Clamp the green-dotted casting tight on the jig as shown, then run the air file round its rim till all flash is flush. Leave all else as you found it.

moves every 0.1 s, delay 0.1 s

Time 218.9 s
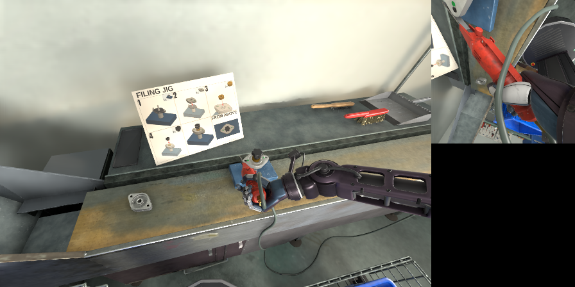C545 R513600310402488515486598484000t546550581i521542597m506521571r494522574l484524570e603551266 E522545

R490491510495513498500
R490491510495513498500
R490491511495513498500
R491491511494513498500
R491491512494513498500
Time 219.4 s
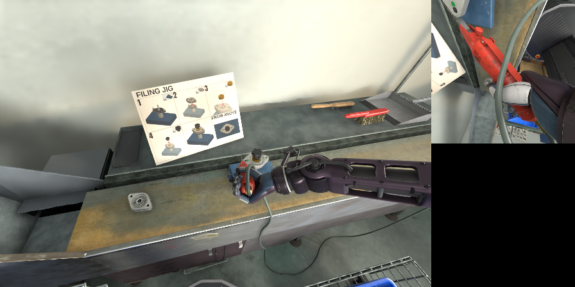C545 R508596315406490531482596477000t546550581i521542597m506521571r494522574l484524570e599546270 E522545

R492491511494512498500
R493492512495512498500
R494492512495512499500
R493493511495512499500
R493494510496512498500
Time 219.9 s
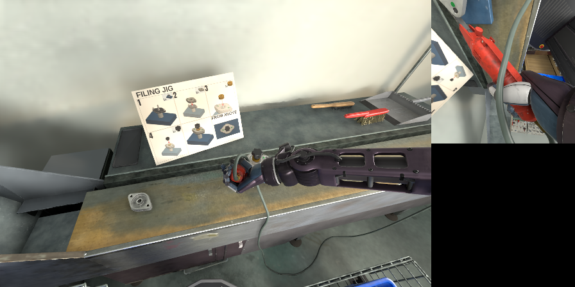C545 R503593322413492548475592470000t546550581i521542597m506521571r494522574l484524570e595542274 E522545

R494495509497512498500
R495495509497513498500
R495496509497512498500
R495496509497512498500
R495496509497512499500
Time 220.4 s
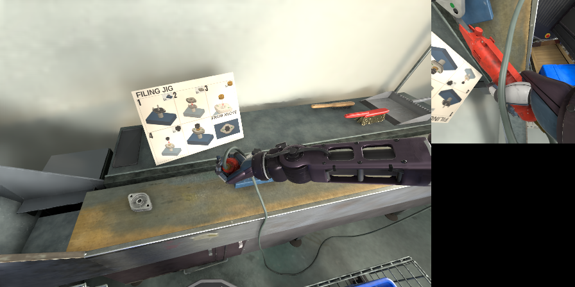C545 R501591328421493560469591471000t546550581i521542597m506521571r494522574l484524570e591539277 E522545

R495495509496512499500
R496495509496512499500
R497496509497511499500
R498497505498508498500
R500498501498505497500
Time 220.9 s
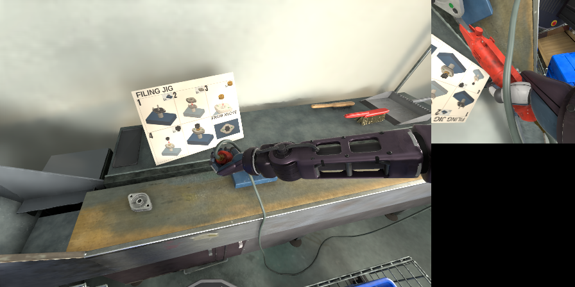C545 R498590333431493572462588472000t546550581i521542597m506521571r494522574l484524570e587538280 E522545

hold
hold
hold
hold
hold
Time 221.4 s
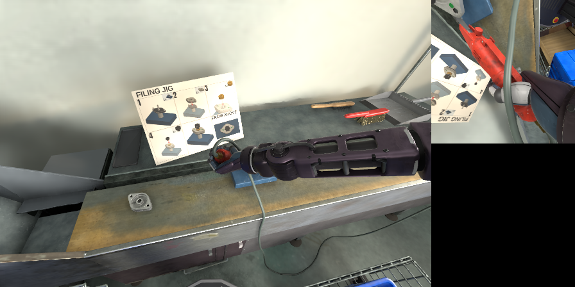C545 R498589333432493573462588473000t546550581i521542597m506521571r494522574l484524570e586537280 E522545

hold
hold
hold
hold
hold
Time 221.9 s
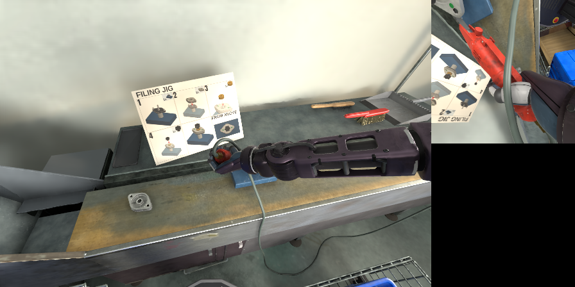C545 R498589333432493573462588473000t546550581i521542597m506521571r494522574l484524570e586537280 E522545

R501499500498505498500
R501499503497507498500
R501499503497507498500
R502499502497506498500
R503499501497506498500
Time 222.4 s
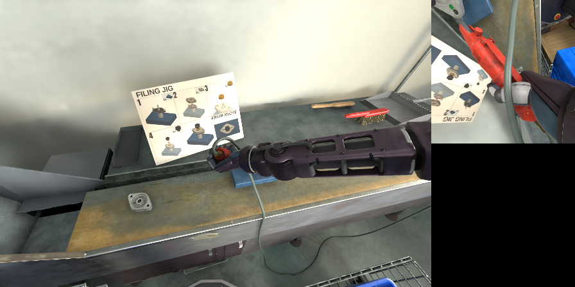C545 R498589335436493577459587474000t546550581i521542597m506521571r494522574l484524570e586537281 E522545

R503499501497507497500
R502499501497506497500
R502499501497505497500
R503499501497505497500
R503499501497505497500
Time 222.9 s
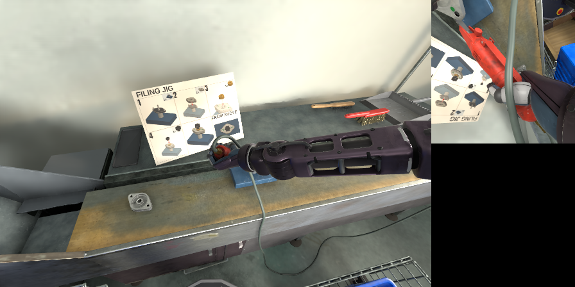C545 R499589337440494580457587475000t546550581i521542597m506521571r494522573l484524570e585537281 E522545

R502499501497505498500
R502499501497505498500
R502499501497505497500
R502499501497505497500
R502499500
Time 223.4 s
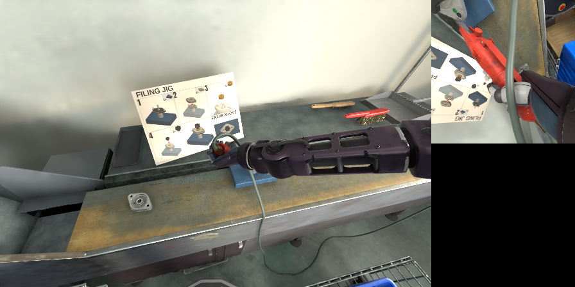C545 R499589339443494582456586476000t546550581i521542597m506521571r494522573l484524570e584537282 E522545

R503499499
hold
R503499499
hold
R503500498
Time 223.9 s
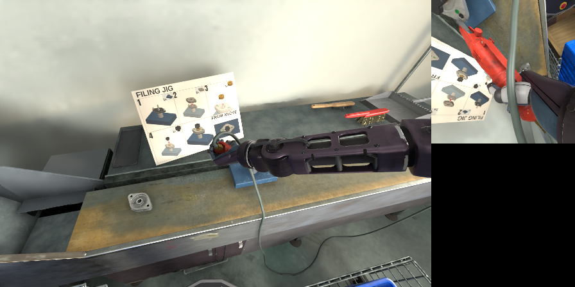C545 R500588340444494582455586476000t546550581i521542597m506521571r494522573l484524570e584537282 E522545

hold
R502500498
R502499498
hold
R502499498
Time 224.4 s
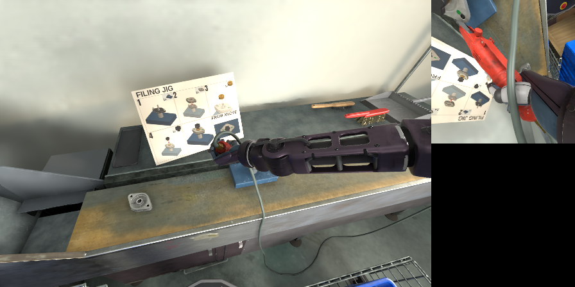C545 R500589340444493582455586476000t546550581i521542597m506521571r494522573l484524570e585537281 E522545

hold
R503500498
hold
hold
hold
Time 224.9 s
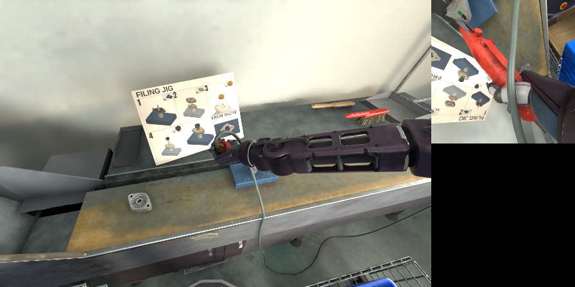C545 R501589341444493582455586476000t546550581i521542596m506521571r494522573l484523570e585537281 E522545

R502499498
hold
hold
R502500497
hold
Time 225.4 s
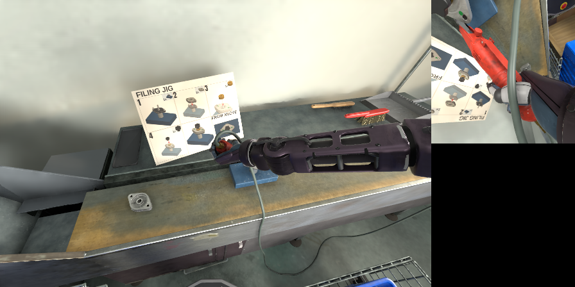C545 R501588341444493582455586476000t546550581i521542596m506521571r494522573l484523570e585537281 E522545

R502500498
hold
R502499498
R502499497
hold
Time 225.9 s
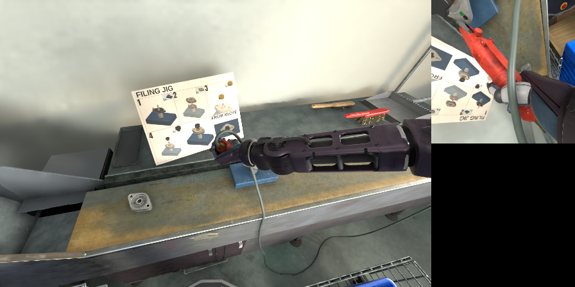C545 R501588341444494582455586476000t546550581i521542596m506521571r494522573l484523570e585537281 E522545

R503500497
hold
hold
R502500498
hold
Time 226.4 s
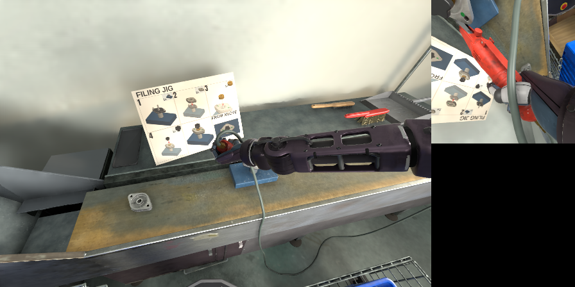C545 R501589341444493582455586476000t546550581i521541596m506521571r494522573l484523570e585537281 E522545

hold
hold
hold
hold
hold
